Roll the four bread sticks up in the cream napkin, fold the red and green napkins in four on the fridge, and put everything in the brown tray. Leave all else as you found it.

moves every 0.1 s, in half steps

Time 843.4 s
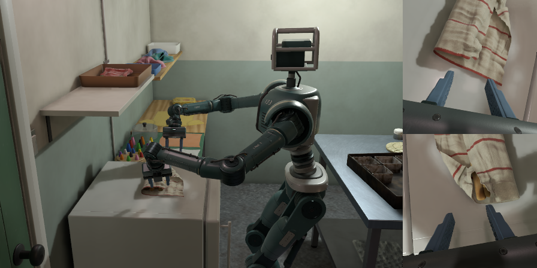C519 R467674696498586450400500504054e534628758 L458674614503585553599493507054e526634555

R503502502 L502500501495522513500
R502502501496500500500 L502502501497516510500
hold
hold
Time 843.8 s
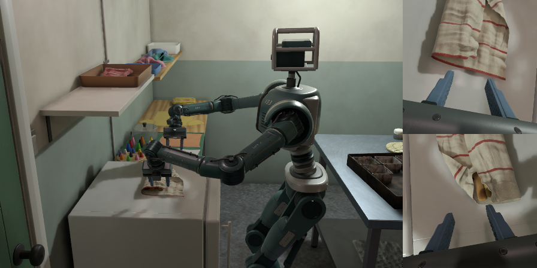C519 R467675696498585447400500504054e535629759 L459675614503587550600500495054e526634556

R500500500
hold
L501498503498500499505
L496494514495500501500
L493488528490500501508
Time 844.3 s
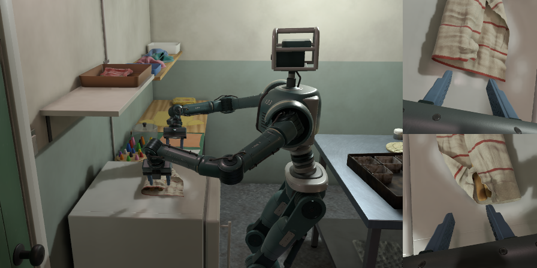C519 R467675696498585447400500504054e535629759 L458674616502588548600500495063e525633557

L489484542486500501500
L488482553481500501507
L487484557478500501500
L487488557478500501506e461476554
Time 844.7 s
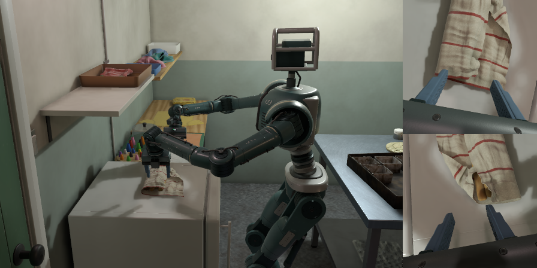C519 R467675696498585447400500504054e535629759 L456670627502594535600500495076e518631565

L487494557478500501500
L486496559478500501509
L487502566480500502500
L486508571481500501508
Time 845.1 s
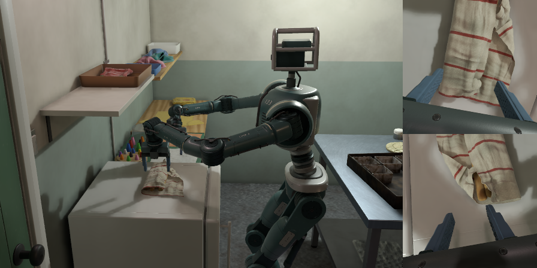C519 R467675696498585447400500504054e535629759 L453670641501598520600500495092e510626580

L487512574481500501500
L486514571478500501508
L487516557478500501500
L490516541480500502500
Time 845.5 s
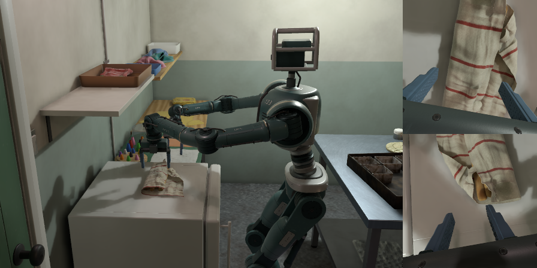C519 R467675696498585447400500504054e535629759 L450673655501600504600499495103e506623601

L495520520487500502500
L498520508495500501500
L500524500
L502528501
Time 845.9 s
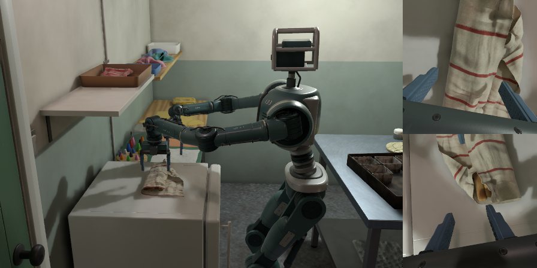C519 R467675696498585447400500504054e535629759 L450678656500600500600500495103e506624607

L499532502
L499534502
L500538500
L500538500
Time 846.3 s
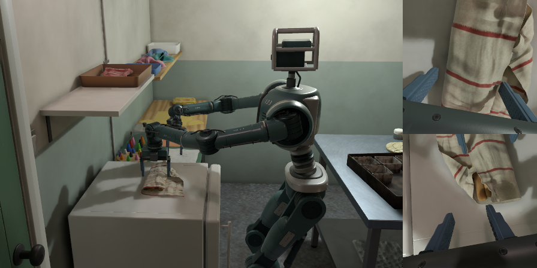C519 R467675696498585447400500504054e535629759 L450686657500600500600500495103e507627608

L501532498
L500522500
L500512500
hold
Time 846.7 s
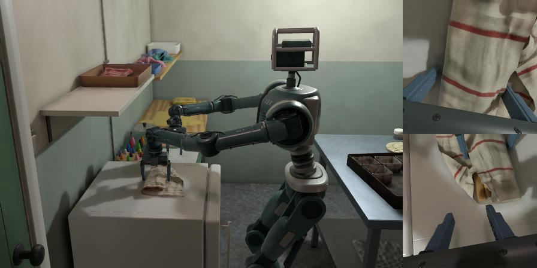C519 R467675696498585447400500504054e535629759 L450690657500600500600500495103e508629609

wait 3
L500500500500500500497
L500500500500500500496
hold
hold
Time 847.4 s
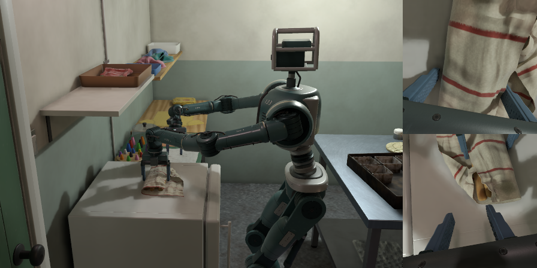C519 R467675696498585447400500504054e535629759 L450690657500600500600500495099e508629609

L500500500500500500497
hold
L500500500500500500497
hold
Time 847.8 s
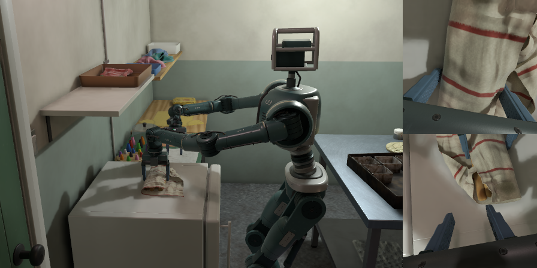C519 R467675696498585447400500504054e535629759 L450690657500600500600500495093e508629609

hold
hold
L500500500500500500497
hold
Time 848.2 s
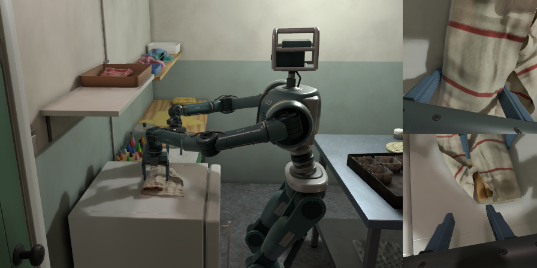C519 R467675696498585447400500504054e535629759 L450690657500600500600500495090e508629609

L500500500500500500497
hold
hold
hold
L500500500500500500497
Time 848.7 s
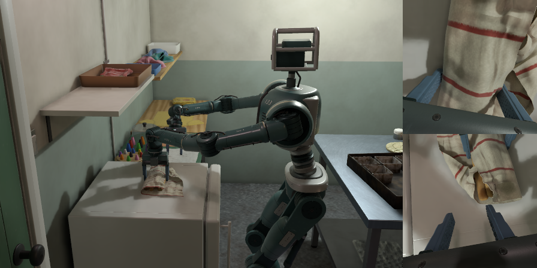C519 R467675696498585447400500504054e535629759 L450690657500600500600500495084e508629609

L500500500500500500496
hold
hold
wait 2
L500500500500500500497
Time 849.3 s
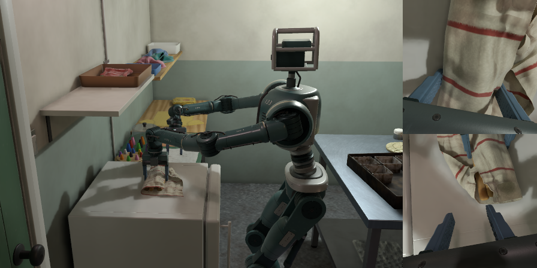C519 R467675696498585447400500504054e535629759 L450690657500600500600500495080e508629609

L500500500500500500509
hold
L500500500500500500497
hold
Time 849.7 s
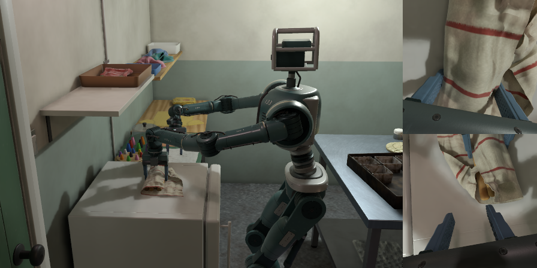C519 R467675696498585447400500504054e535629759 L450690657500600500600500495079e508629609

hold
hold
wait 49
L500500500500500500497
L500500500500500500496
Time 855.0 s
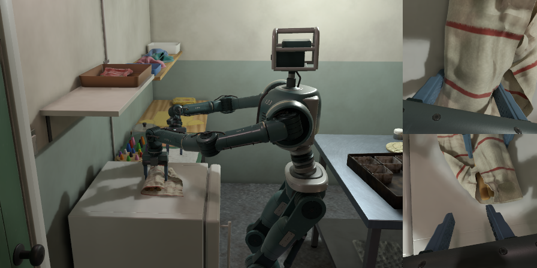C519 R467675696498585447400500504054e535629759 L450690657500600500600500495075e508629609

L500500500500500500490
hold
L500500500500500500510
hold
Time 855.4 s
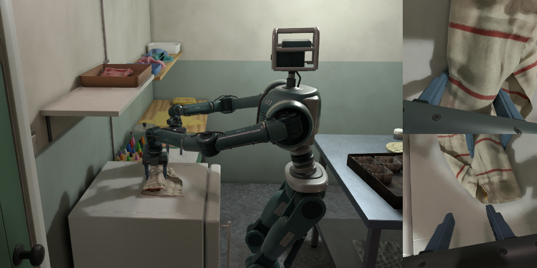C519 R467675696498585447400500504054e535629759 L450690657500600500600500495072e508629609

hold
hold
hold
hold
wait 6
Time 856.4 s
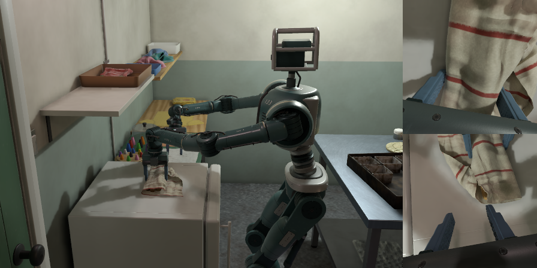C519 R467675696498585447400500504054e535629759 L450690657500600500600500495077e508629609

hold
hold
hold
hold
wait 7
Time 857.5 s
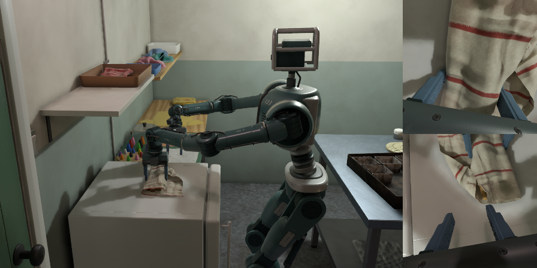C519 R467675696498585447400500504054e535629759 L450690657500600500600500495077e508629609

hold
hold
hold
hold
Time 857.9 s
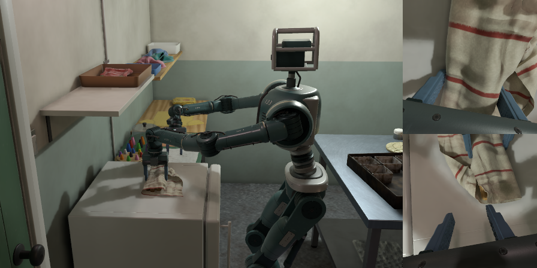C519 R467675696498585447400500504054e535629759 L450690657500600500600500495077e508629609

hold
hold
hold
hold
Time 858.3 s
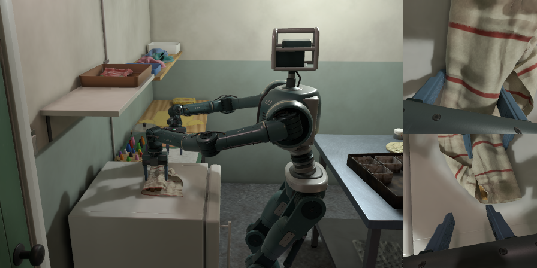C519 R467675696498585447400500504054e535629759 L450690657500600500600500495077e508629609

hold
hold
hold
hold
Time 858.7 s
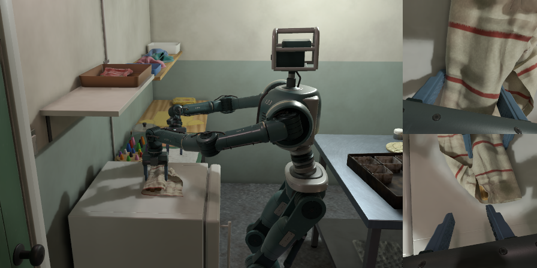C519 R467675696498585447400500504054e535629759 L450690657500600500600500495077e508629609

hold
hold
hold
hold
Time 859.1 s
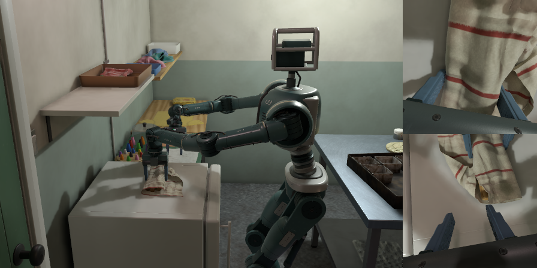C519 R467675696498585447400500504054e535629759 L450690657500600500600500495077e508629609

hold
hold
hold
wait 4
L498500499500500500497
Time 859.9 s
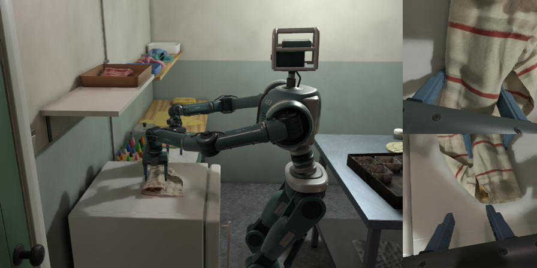C519 R467675696498585447400500504054e535629759 L450690657500600500600500495077e508629609

L498500499500500500509
L500500500500500500497
hold
hold
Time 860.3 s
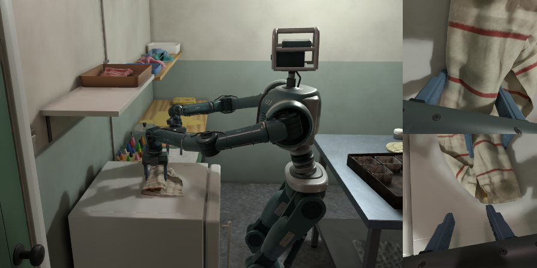C519 R467675696498585447400500504054e535629759 L450690657500600500600500495073e508629609

L500500500
hold
hold
hold
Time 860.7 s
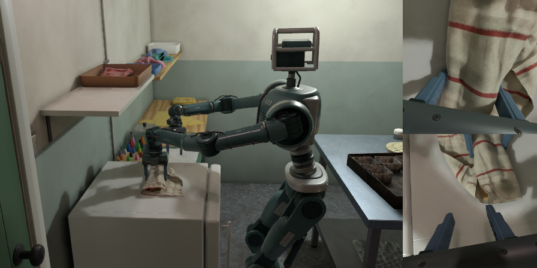C519 R467675696498585447400500504054e535629759 L450690657500600500600500495073e508629609

hold
hold
hold
hold
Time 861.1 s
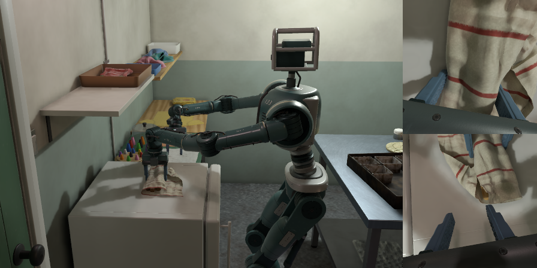C519 R467675696498585447400500504054e535629759 L450690657500600500600500495073e508629609

hold
hold
hold
hold
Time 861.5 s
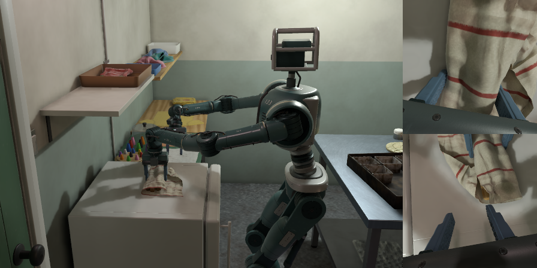C519 R467675696498585447400500504054e535629759 L450690657500600500600500495073e508629609

hold
hold
hold
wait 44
L500500500500500500511
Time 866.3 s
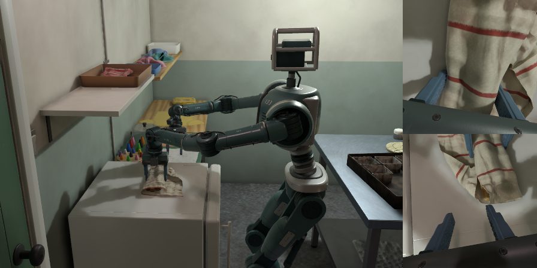C519 R467675696498585447400500504054e535629759 L450690657500600500600500495073e508629609

L500498500500500500522
L503496499
L503494499
L500496500
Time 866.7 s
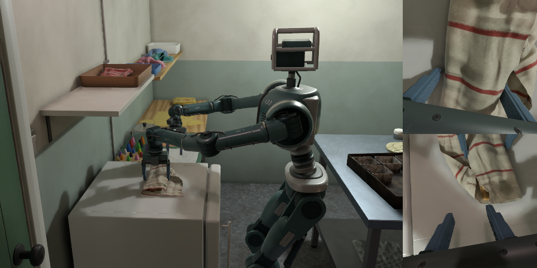C519 R467675696498585447400500504054e535629759 L450689657500600500600500495095e508629609

hold
hold
hold
R501500498503500499500 L501480498e495484493
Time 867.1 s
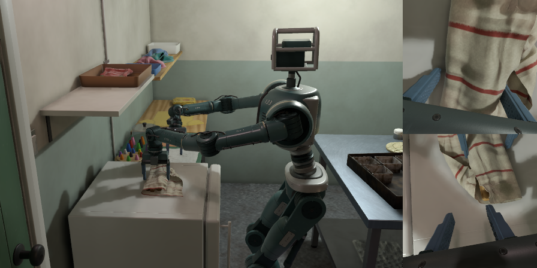C519 R467675696498585447400500504054e535629759 L450689657501600500600499495095e508629609

R500500496505500499500 L501458498
R499500490507500500500 L500442496
R497500489509500501500 L503440495500500500494
R498500487513500501500 L506450490
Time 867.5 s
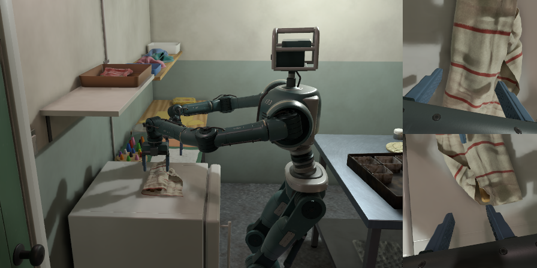C519 R467675694498588452400500504054e533628757 L450676656500600500600500495089e506624606

R499500486516500500497 L511470481500500500491
R498500483517500498500 L522484467
R497500482519500499497 L533488452500500500491
R498500480519500499500 L542492441
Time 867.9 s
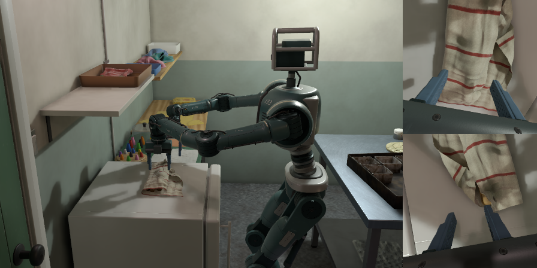C519 R467675691499593464400500504048e530625753 L456673648499600500600501495072e507624594

R497500477519500499500 L547494435499500497491
R497500477519500499500 L546496437
R498500476521500500495 L543500442500500500489
R499502474521500500500 L542508448500502500500
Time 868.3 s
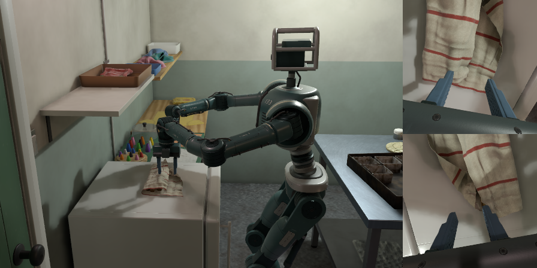C519 R466675685499598478400500504043e525621745 L465672634499600500600501495052e511626577

R498502471519500499500 L540516452501504498488
R498504471519500499500 L539526453499504497500e528506444
R501506470519500499497 L538532455498504499494
R503504476514500499500 L532528465
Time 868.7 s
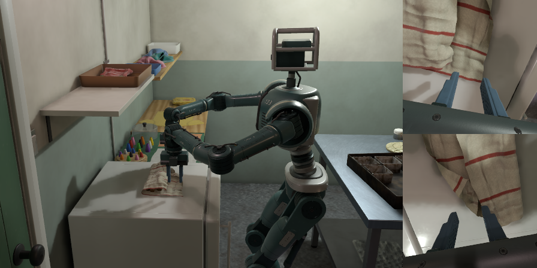C519 R466676679499600492400500504040e522619735 L474678625500600499600500492038e517628565

R501502482510500499500 L522520478
L511512490
R499500497
R500500500
hold
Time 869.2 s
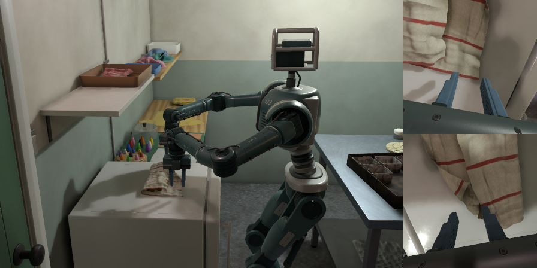C519 R466676677500600495400500504040e521618731 L476680623500600500600500492038e520629562

hold
hold
R500510493503500499495 L503508502
R499522486504498500487 L505518503500498500497
R498532480504494500500 L508526507
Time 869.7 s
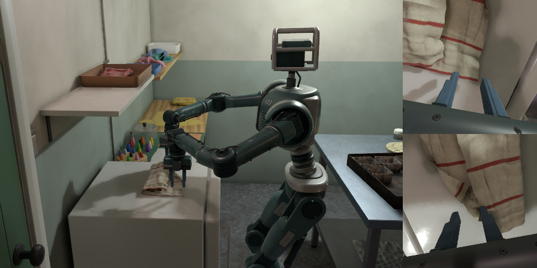C519 R466678676500600496400500504029e520619729 L476682623500600499600500493036e520630562

R496536479504494500494 L508528507500496500500
R497534485504494500500 L506526506
R500530493504496500500 L503524502500498500500
R501528498 L502520501
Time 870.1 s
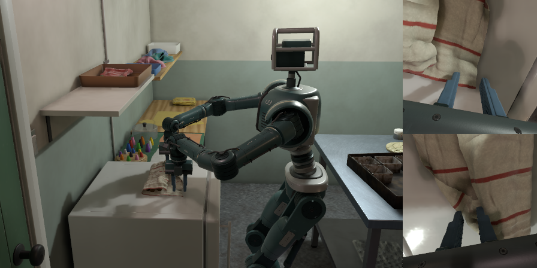C519 R465685673500600500400500500023e520622723 L478687624500600499600500495035e520632562

R500526500 L500518500
R498524499 L500514500
R498520499 L500512500
R500514500 L500508500
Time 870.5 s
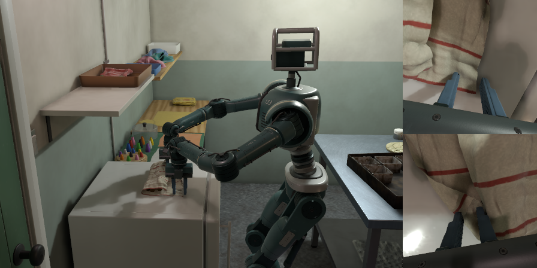C519 R465690673500600500400500500023e521624721 L478691624500600499600500495035e521634563

R500508500 L500506500
R500504500
hold
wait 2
R498504499
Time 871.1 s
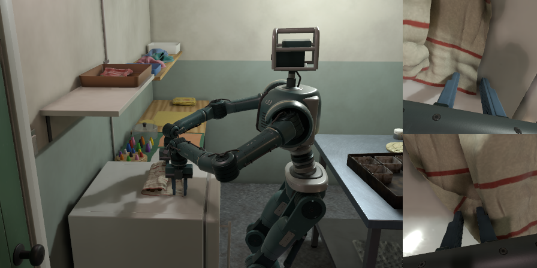C519 R465692673500600500400500500023e521625721 L478691624500600499600500495034e521634563

R498506499 L500504500
R500506500
hold
hold
R500506500500500500497 L498504499501500498496
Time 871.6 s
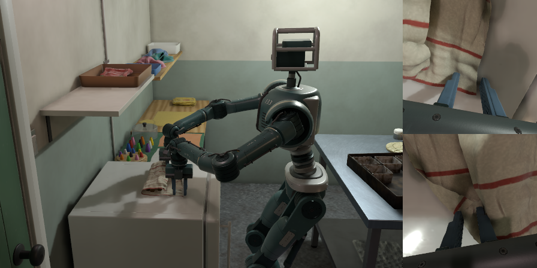C519 R465692673500600500400500500023e521625721 L478691624500600499600500495034e521634563

R502506501 L496504500501500498493
R502506501501500498497
R503506499 L497504501500500500497
R503506499500500500497 L496504500
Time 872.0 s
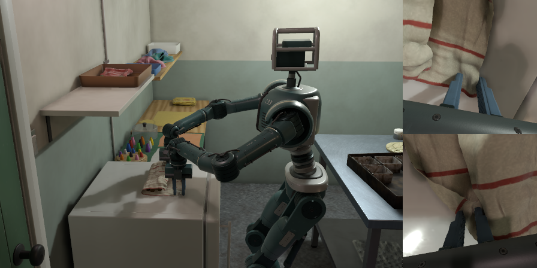C519 R465692673500600500400500500018e521625721 L477691624500600500600500495024e521634563

R504506500 L496504500500500500497
L496504500
R503506502499500497497 L496504500499500497497
R504506500
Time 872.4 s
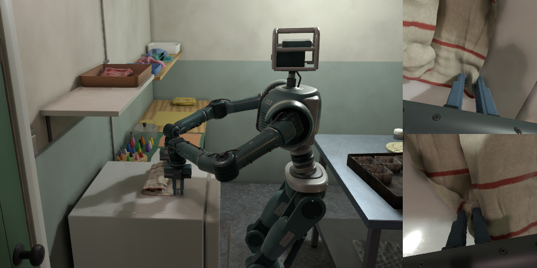C519 R466692673500600500400500499012e521625722 L476691624500600500600500495018e520634563

R504506500501500498497 L496504500500500500497
hold
R503506502 L497504498500500500497
L497504498
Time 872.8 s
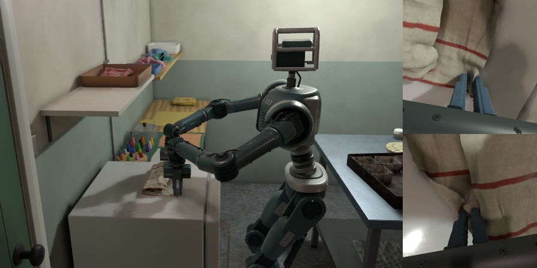C519 R466692673500600500400500499008e521625722 L475691624500600500600500495012e520634564

R503506502500500500497 L496504500499500497497
R504506500 L496504500
R503506502500500500504 L496504500500500500497
R504506500
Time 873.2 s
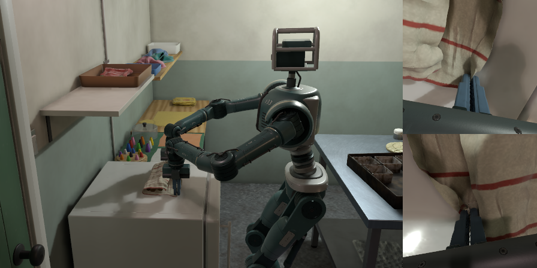C519 R467692673499600500400499499004e521625723 L475691624500600500600500495002e520634564

R504506500501500498497 L498504499500500500504
L496504500
R504506500 L496504500500500500495
L496504500
